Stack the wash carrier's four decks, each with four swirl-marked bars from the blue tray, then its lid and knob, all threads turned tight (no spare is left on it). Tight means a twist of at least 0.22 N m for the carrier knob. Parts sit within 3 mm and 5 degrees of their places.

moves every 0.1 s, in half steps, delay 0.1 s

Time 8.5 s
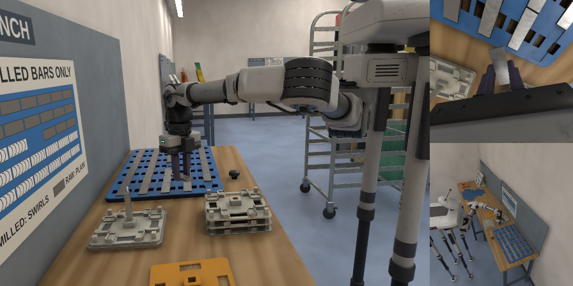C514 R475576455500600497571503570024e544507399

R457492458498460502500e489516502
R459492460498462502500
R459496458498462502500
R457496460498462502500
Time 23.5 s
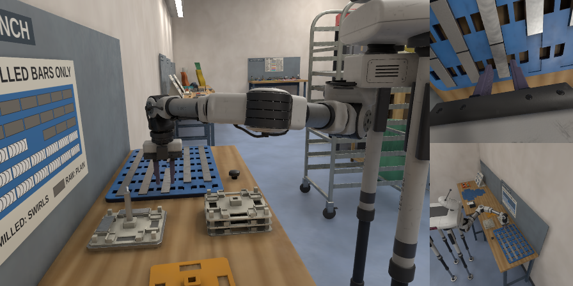C514 R461585471500600500600500510032e528521410

R498524500
R498528500
R500524500498500500500
R500514500
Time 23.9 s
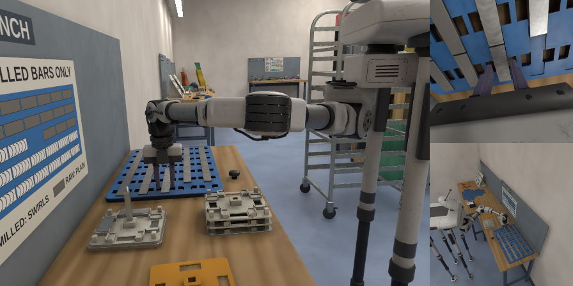C514 R461589471500600500600500509032e527523410

R500506500
hold
hold
R500500500500500500484
hold
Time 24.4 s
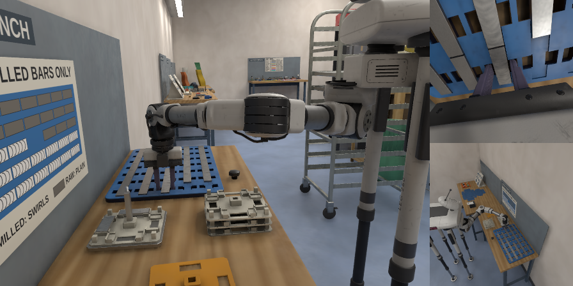C514 R461591471500600499600500509032e527524410

hold
hold
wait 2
R500486500
R500470498
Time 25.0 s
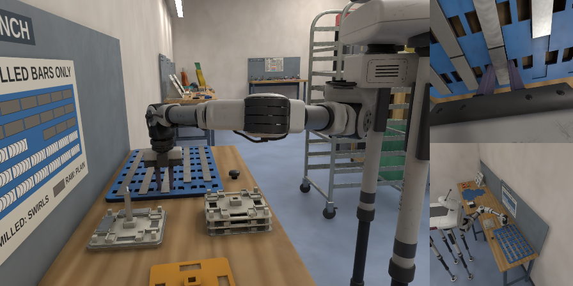C514 R461591471500600499600500509024e527524410

R498454487502488500500
R497446473502476498500
R494444456502468498500
R492448444500464498500
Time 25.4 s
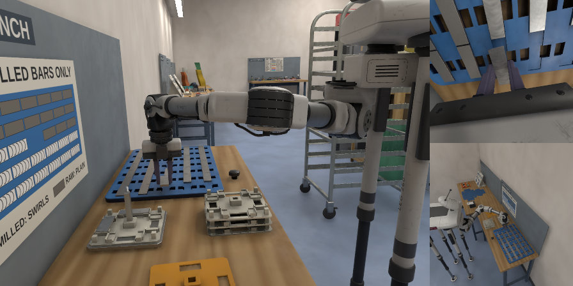C514 R461582468501600500598499518024e529520409

R490452433500462498500
R488456431500462498500
R489462427502462498500
R489466427502464498500
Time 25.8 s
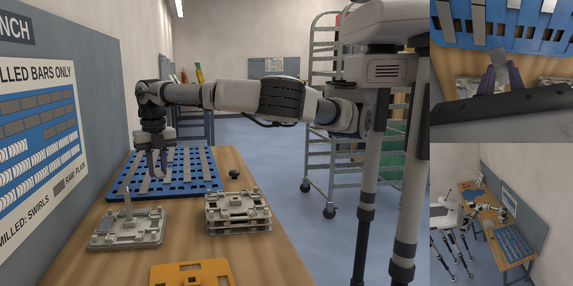C514 R459572455502600501590498543024e534515406

R487468425500464500500
R487470425500464500500
R489472425500462498500
R488476423500462498500
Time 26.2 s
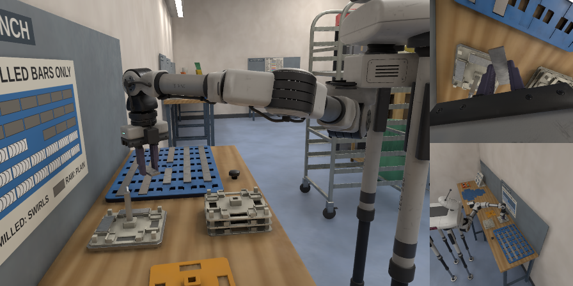C514 R456565439502600502575497566024e538512403

R488480421500464498500
R488482421502464500500
R486486420502462500500
R486492420500462500500
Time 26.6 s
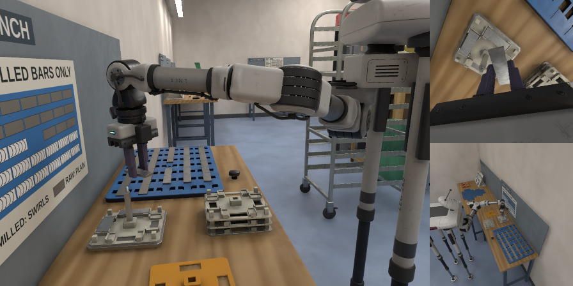C514 R454560423502600504555496583024e540510401

R486502420500464498500
R488514423500464498500
R491538439500464498500
R493560460500462500500
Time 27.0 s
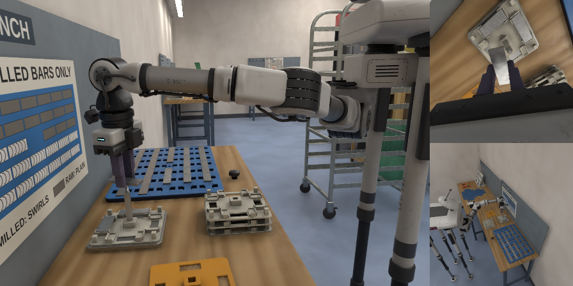C514 R451560406502600505530495595024e540512401

R495574481500462500500
R497576493502464500500
R498566500502470500500
R500550500500478500500
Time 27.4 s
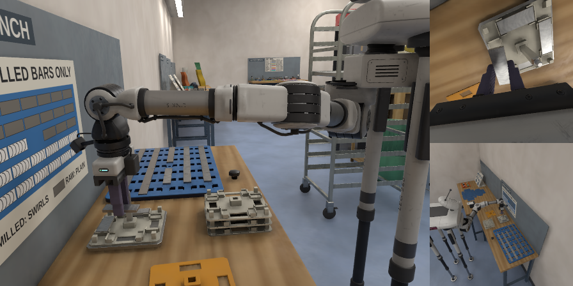C514 R450574401500600506504494600024e540518399

R500526500500488500500
hold
hold
hold
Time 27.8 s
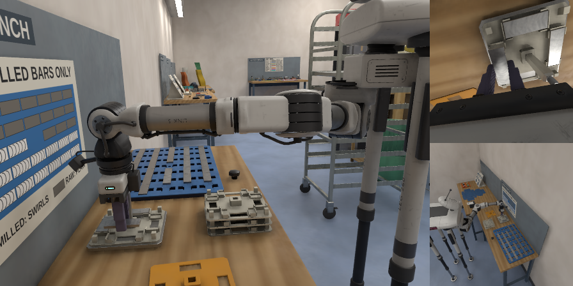C514 R450581401500600506493494600024e540521398

R502514502
R504528503
R502532500
R500524498
R500516498
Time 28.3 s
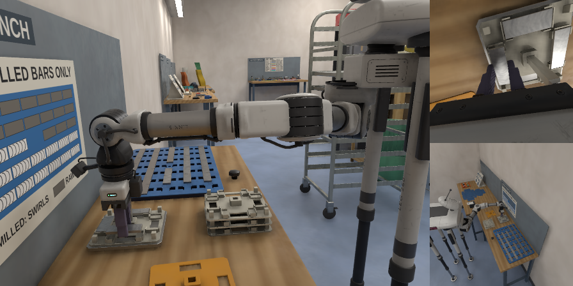C514 R450586401500600506493494600024e541523397

R500512500
hold
hold
hold
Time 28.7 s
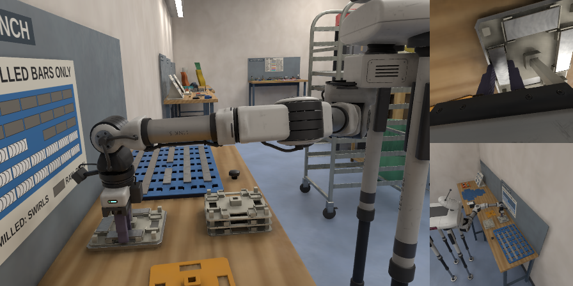C514 R450588401500600506494494600024e541525397

R500500500502500500510
R500500500502500500508
hold
hold
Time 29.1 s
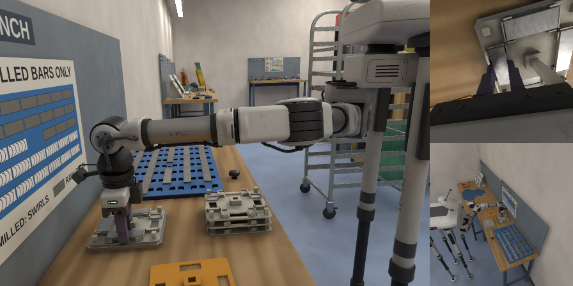C514 R450588401500600507494493600031e541525397

hold
hold
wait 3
R500492500
R500482500
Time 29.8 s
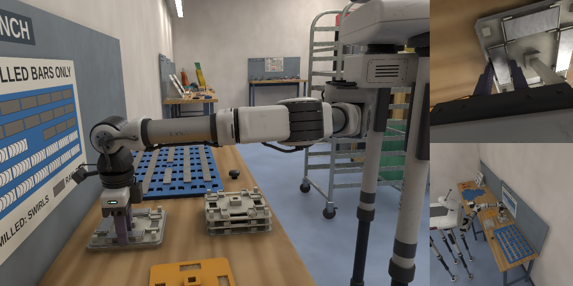C514 R450588401500600507494493600032e541525397

R500468500
R500458500
R500442500498510500500
R502430500498522500500
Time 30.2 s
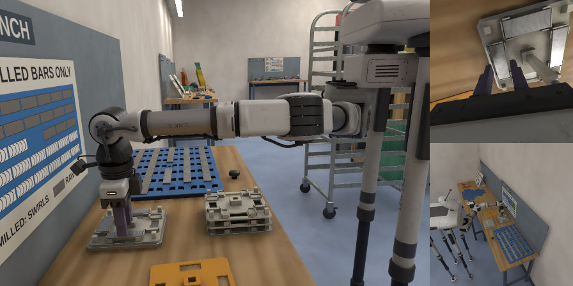C514 R450582401500600507494493600032e541522397

R503414505498532500500
R508408514500536502500
R520424544500538502500
R535454576498538500500
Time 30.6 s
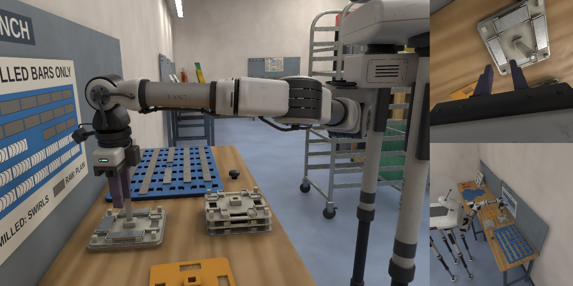C514 R451565402500600506514494599032e541514400

R542480593498540500500
R545496598498540502500
R547508598498538502500
R545514598500538500500
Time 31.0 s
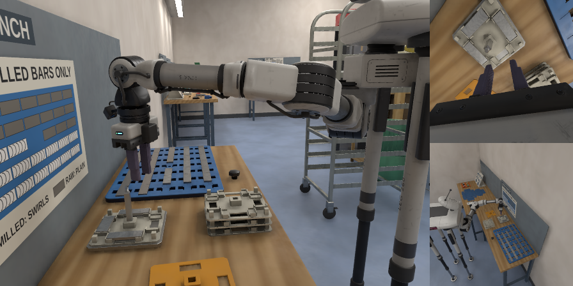C514 R459559420501600504541496591032e546509397

R545520598500538500500
R543524597500538500500
R545524598500538500500
R543526597500538500500
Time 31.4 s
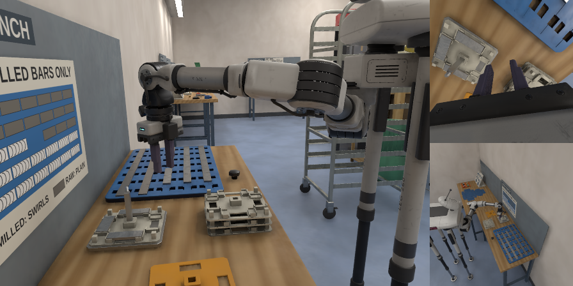C514 R468563440502600503565497576032e548509397

R544528595500538502500
R542530595498540502500
R542532595498540500500
R542534595500538500500
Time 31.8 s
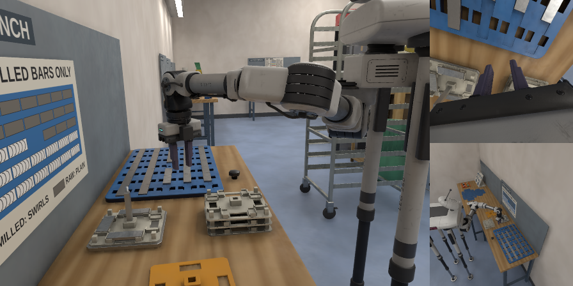C514 R478569460501600501583498555032e544510399

R542536593500538500500
R542538591500538500500
R539540584500536500500
R533540575500532502500
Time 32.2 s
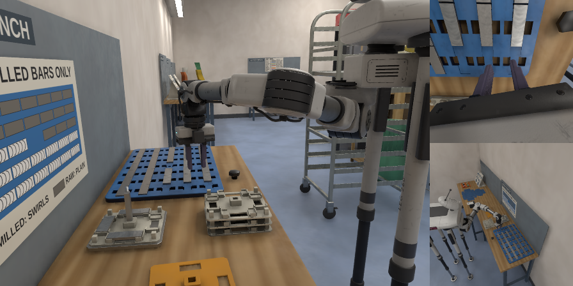C514 R487576480501600500596499530032e536512404

R524534557500526502500
R518528538500518500500
R509518518500510500500
hold
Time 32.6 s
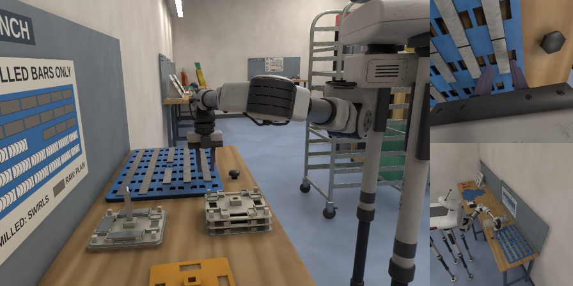C514 R492584492501600499599499511032e529515410

hold
hold
R500512500
R500524502
R500528502
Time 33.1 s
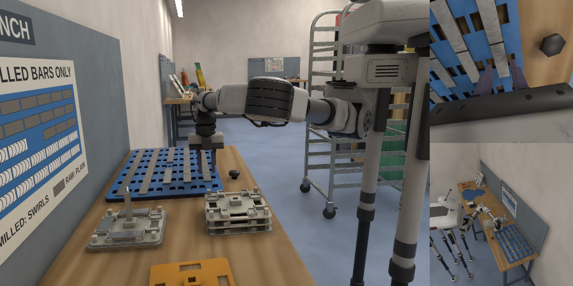C514 R493585493500600499600500509032e528516411

R500524500
R500514500
R500506500
hold
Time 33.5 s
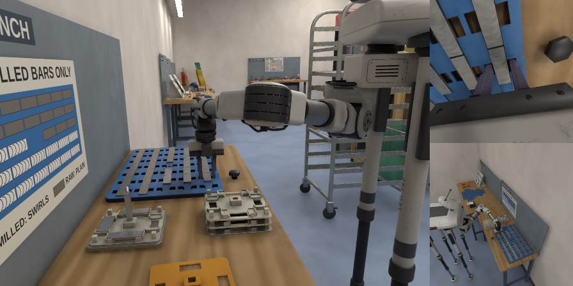C514 R493590493501600499600500509032e528518411

hold
R500500500500500500484
hold
hold
hold
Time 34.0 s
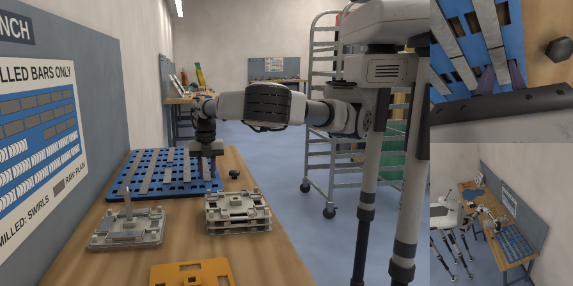C514 R493591493500600499600500509025e528518411

hold
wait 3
R500486500500500500490
R499472496
R493464480
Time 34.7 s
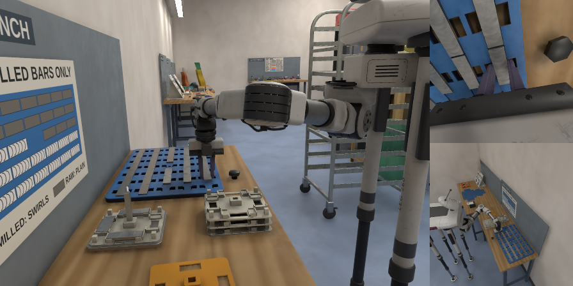C514 R493589493500600499600500509024e528518411

R485462459
R475466435500500502500
R467474415
R465482404500502502500
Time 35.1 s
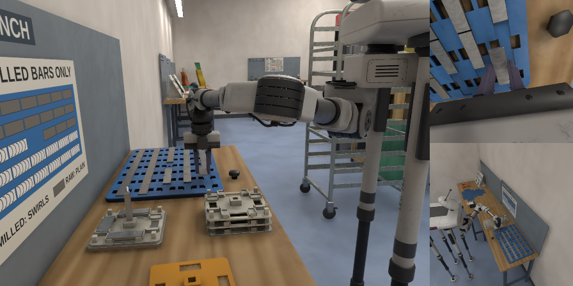C514 R489581483500600499600501509024e533515406

R465486402500502502500
R463488404499500504500
R463490404499500504500
R465494404
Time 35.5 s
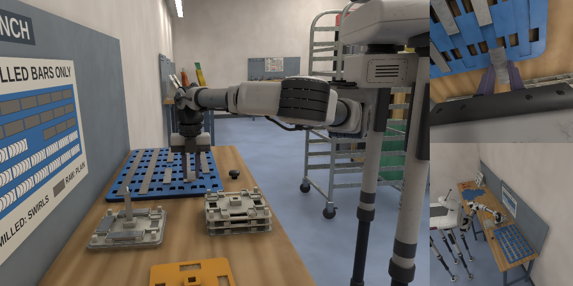C514 R481579462498600499600502508024e543515398

R465496402497500504500
R463498402497500504500
R463498404499502504500
R463502404
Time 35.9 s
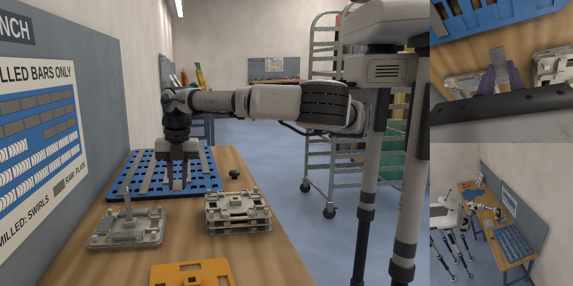C514 R473578442496600499600504508024e550517392

R465506404499500504500
R467508411
R472510422
R478516441500500502500
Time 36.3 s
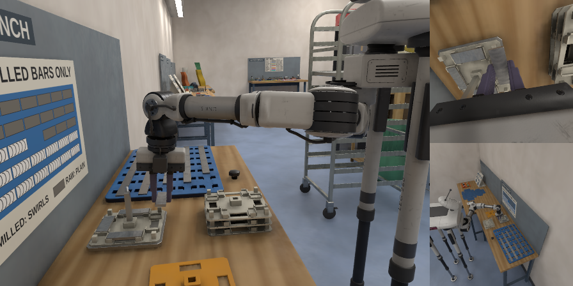C514 R466579423494600499600506507024e553520390

R485518461
R491512480
R497504493
hold
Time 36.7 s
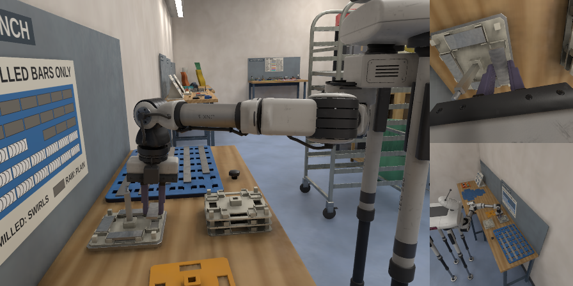C514 R463582416493600499600507507024e553522389

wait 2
R500514502
R498526502500502502500
R498530502
R500522500
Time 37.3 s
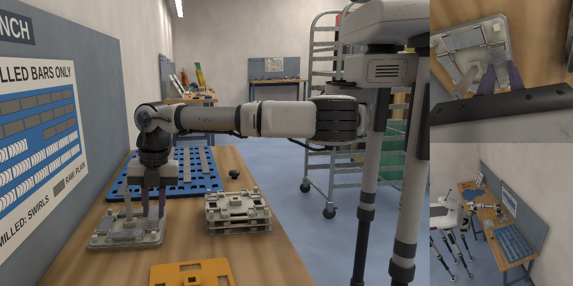C514 R463585416493600499600507506024e553524389

R500516500
R500510500
R500506500
hold
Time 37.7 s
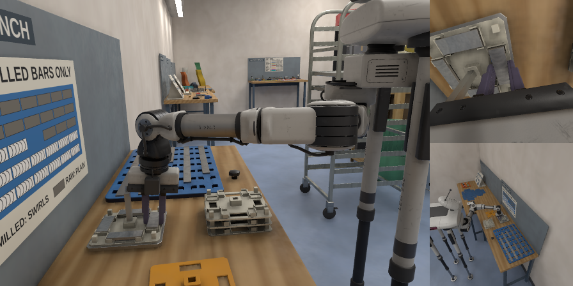C514 R463588416493600499600508506024e553525389

hold
hold
R500500500500500500510
R500500500500500500508
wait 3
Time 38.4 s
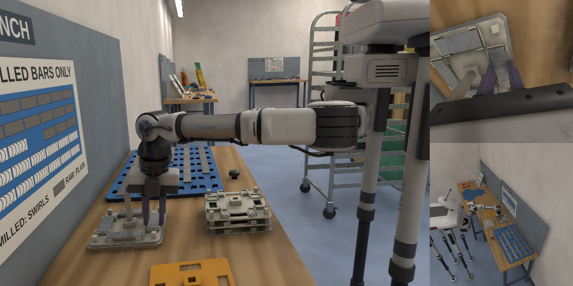C514 R463589416492600499600508506027e553526389

hold
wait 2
R500492500500500500510
R500482500
R500468500
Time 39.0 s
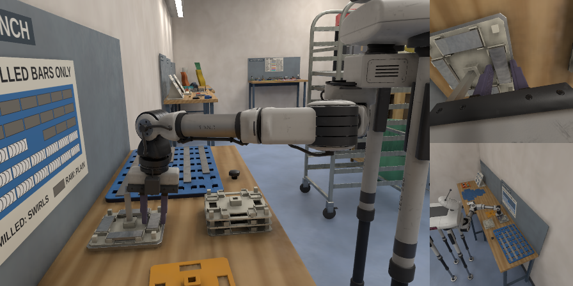C514 R463588416492600499600508506032e553525389

R504458501
R518450503500500498500
R537448509
R564450516501500496500
